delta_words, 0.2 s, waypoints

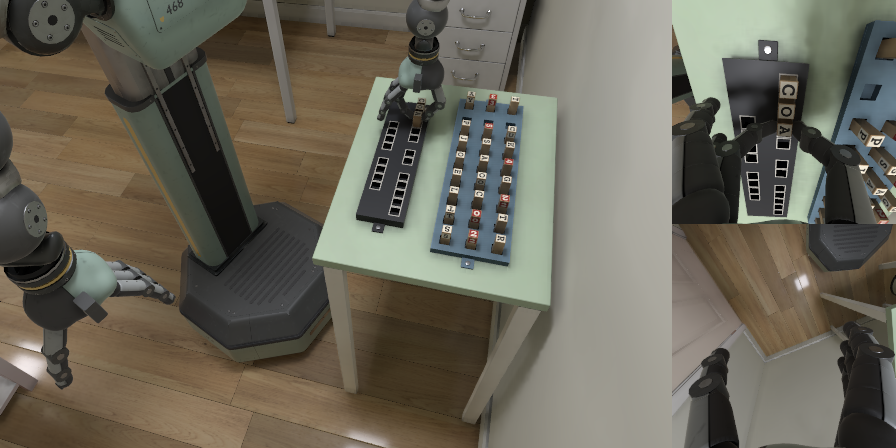R -326 570 264, 0 100 0, 60 0 80, 126, tips 0 -75 145, 23 74 147, 0 74 147, -23 74 147. L 127 765 849, -1 100 0, 96 1 -28, 13, tips 0 17 145, 23 -78 145, 0 -14 146, -23 -77 145. Base. Camera 803, -6 81 59, 100 7 0

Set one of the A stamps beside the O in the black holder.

R right 0 L down 2 open 1t500500500m500499500r500500500 B500500500
